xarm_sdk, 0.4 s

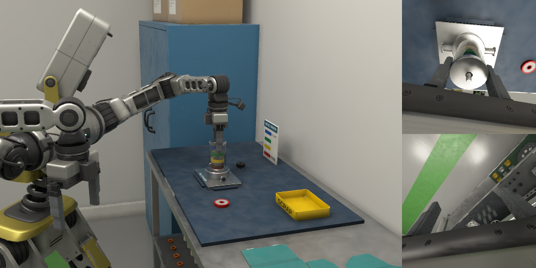R 339 -319 1036, 0 0 -100, 0 100 0, 110. L 428 335 998, 0 0 -100, 47 -88 1, 57. Base. Camera 874 -999 1440, -34 90 -28, 93 36 0
right.set_servo_cartesian([339.1, -318.6, 1035.7, 180.0, 0.0, -180.0])
right.set_gripper_position(850)
left.set_servo_cartesian([427.5, 335.4, 997.8, 179.7, -0.1, 27.9])
left.set_gripper_position(441)
base.move(0.0, 0.0, 0.0)

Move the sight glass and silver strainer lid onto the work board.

right.set_servo_cartesian([339.0, -318.6, 1035.8, 180.0, 0.0, -180.0])
left.set_servo_cartesian([427.2, 336.3, 1041.6, 179.7, -0.2, 27.9])
left.set_gripper_position(362)
